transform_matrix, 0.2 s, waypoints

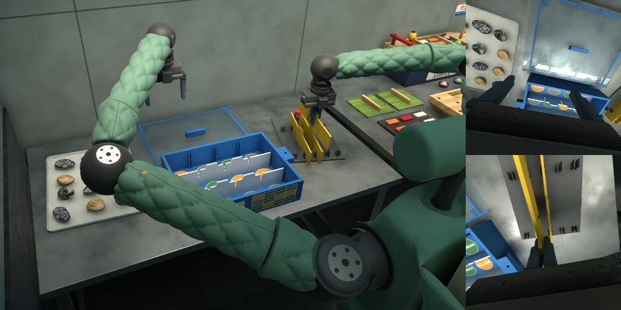R 669 -103 149, 0 -1 -100, -18 -98 1, 5. L 834 393 253, 0 0 -100, 0 -100 0, 110. Base. Camera -316 689 929, 71 -34 -61, -41 -91 4
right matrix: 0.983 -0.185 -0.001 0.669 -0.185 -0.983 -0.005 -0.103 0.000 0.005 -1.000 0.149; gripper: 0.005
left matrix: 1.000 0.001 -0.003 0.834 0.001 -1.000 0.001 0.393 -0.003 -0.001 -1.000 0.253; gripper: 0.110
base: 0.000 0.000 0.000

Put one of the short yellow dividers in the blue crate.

right matrix: 0.989 -0.147 0.002 0.655 -0.147 -0.989 0.001 -0.050 0.002 -0.001 -1.000 0.154; gripper: 0.000
left matrix: 1.000 0.001 -0.003 0.833 0.001 -1.000 0.002 0.393 -0.003 -0.002 -1.000 0.253
